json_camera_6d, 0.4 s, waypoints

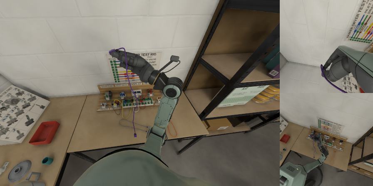R -93 -153 362, -88 -21 -43, -25 -56 79, 1, tips 19 42 149, 21 70 151, 8 54 75, -13 51 67. Base. Head -17 46. Camera 1627, 0 -70 -72
{"arm": {"position": [-0.093, -0.153, 0.362], "rotation": [0.406, -0.800, -0.442, -0.253, -0.563, 0.787], "gripper": 0.001, "thumb": [0.019, 0.042, 0.149], "index": [0.021, 0.070, 0.151], "middle": [0.008, 0.054, 0.075], "ring": [-0.013, 0.051, 0.067]}, "base": [0.000, 0.000, 0.000], "head": [-0.296, 0.800]}

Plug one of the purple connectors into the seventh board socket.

{"arm": {"position": [-0.053, -0.175, 0.361], "rotation": [0.425, -0.764, -0.486, -0.166, -0.593, 0.788], "gripper": 0.000, "thumb": [0.021, 0.058, 0.144], "index": [0.024, 0.053, 0.145], "middle": [0.008, 0.054, 0.076], "ring": [-0.013, 0.051, 0.068]}, "base": [0.000, 0.000, 0.000], "head": [-0.296, 0.801]}
